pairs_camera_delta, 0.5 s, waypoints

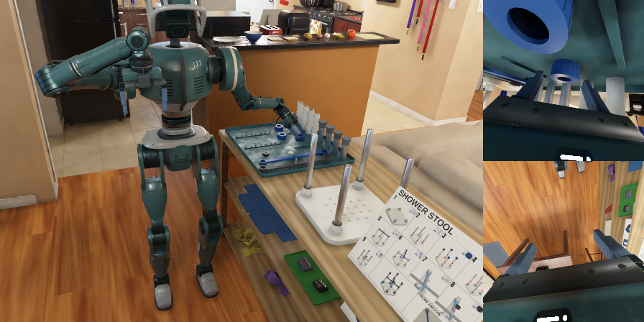R -302 -168 1185, -4 88 48, 93 -14 33, 110. L 328 -152 2123, 60 80 6, 47 -41 78, 74. Base. Camera 909, 4 -88 -48

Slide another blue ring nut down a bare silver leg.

R: position x=+0 y=+1 z=+0 | L: position x=-1 y=+13 z=+9 rotation rx=-0.3 ry=+0.3 rz=+0.4 | base forward=+1 left=+0 turn_left=+0.0
